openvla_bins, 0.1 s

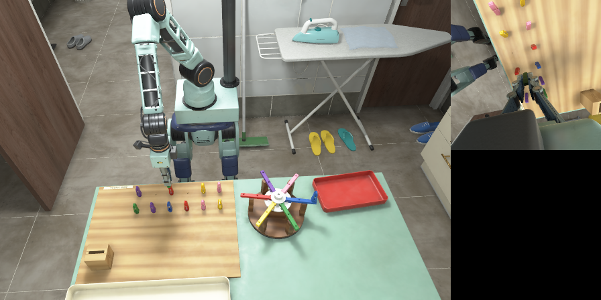R -213 108 1230, 1 67 74, 3 74 -67, 11. Base. Camera 1131, -2 -67 -74

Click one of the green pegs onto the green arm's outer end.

149 132 119 128 129 129 1 128 128 128
